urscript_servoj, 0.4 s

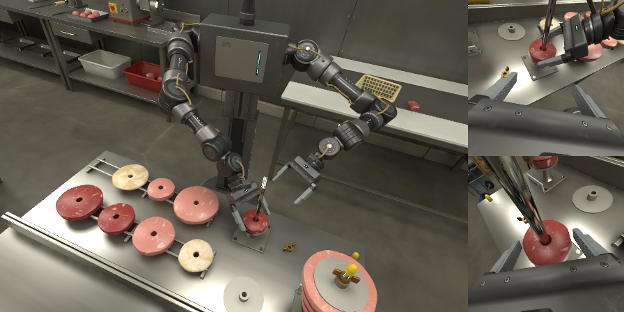R joints 78 -7 -113 60 -17 -15 -76, 660 178 88, 50 58 -64, 75 -66 0, 103. L joints 45 62 -56 113 -40 -11 -107, 550 270 148, 52 -56 -64, -73 -68 0, 110. Torso joints 855. Base. Camera 1206 141 841, -75 -8 -66, -19 98 9
servoj([1.3604, -0.1292, -1.9770, 1.0392, -0.3027, -0.2698, -1.3305]) # right
rq_move(17) # right
servoj([0.7865, 1.0880, -0.9723, 1.9741, -0.6907, -0.1970, -1.8704]) # left
rq_move(0) # left
set_torso([0.855])
set_base([0.000, 0.000, 0.0000])

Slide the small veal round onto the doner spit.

servoj([1.4540, -0.0023, -1.9588, 1.3040, -0.3884, -0.3400, -1.2721]) # right
servoj([0.8199, 1.0502, -0.9826, 1.9598, -0.7374, -0.1974, -1.8666]) # left
